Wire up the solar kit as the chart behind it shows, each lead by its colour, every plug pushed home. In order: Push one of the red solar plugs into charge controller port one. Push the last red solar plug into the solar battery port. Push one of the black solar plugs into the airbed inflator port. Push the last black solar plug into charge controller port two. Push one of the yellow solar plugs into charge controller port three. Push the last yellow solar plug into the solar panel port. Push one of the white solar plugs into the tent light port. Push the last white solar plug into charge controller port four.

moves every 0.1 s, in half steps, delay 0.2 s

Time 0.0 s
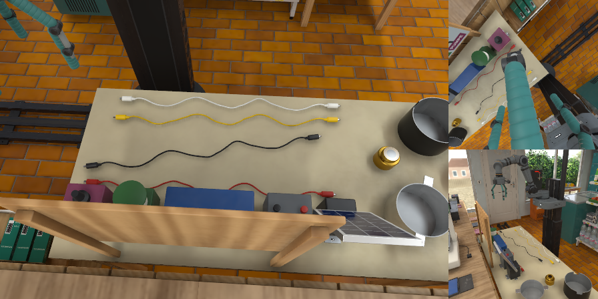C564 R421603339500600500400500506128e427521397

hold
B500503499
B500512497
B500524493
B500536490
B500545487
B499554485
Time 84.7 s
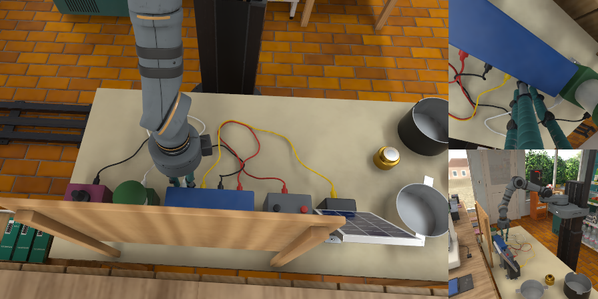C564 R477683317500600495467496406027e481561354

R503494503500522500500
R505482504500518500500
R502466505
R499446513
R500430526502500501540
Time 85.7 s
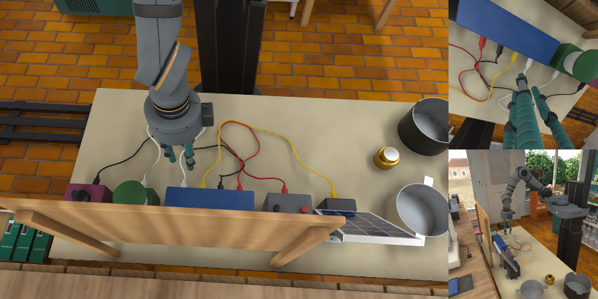C564 R478662327499600495456495410042e482541366

R502428575503498499540
R502448555
R500468535
R500488515
R501498503
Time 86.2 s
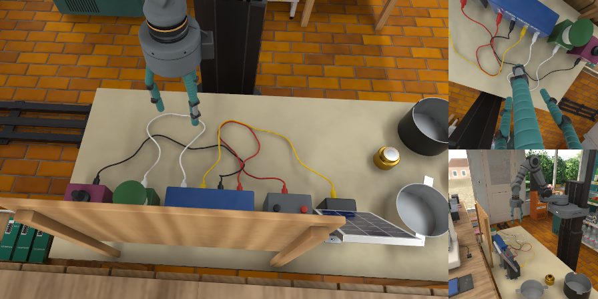C564 R479641348500600495457495410091e482523392

hold
hold
hold
hold
hold
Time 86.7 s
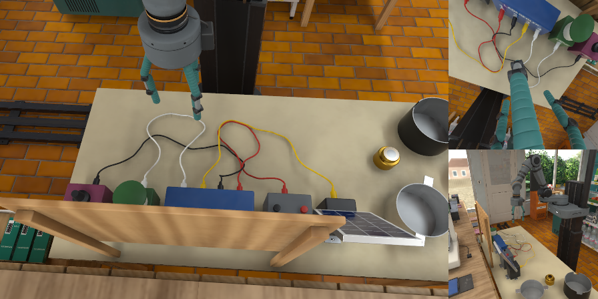C564 R479640349500600496457496410100e482523392

hold
hold
hold
hold
hold
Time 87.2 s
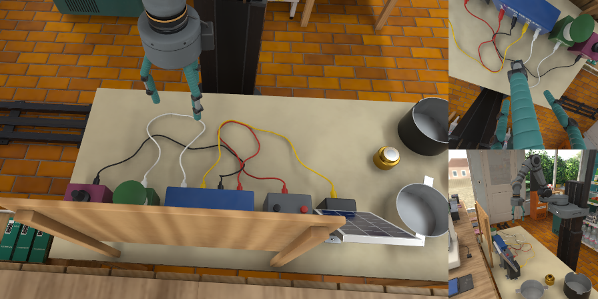C564 R479640349500600496457496410100e482523392

hold
hold
hold
hold
hold
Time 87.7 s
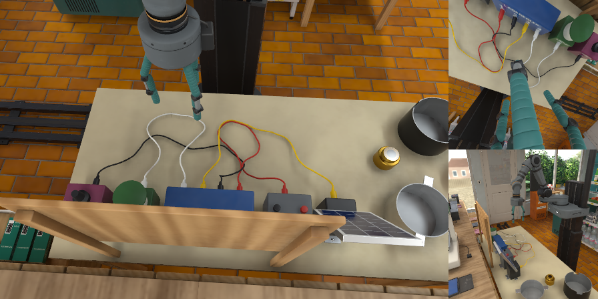C564 R479640349500600496457496410100e482523392

done
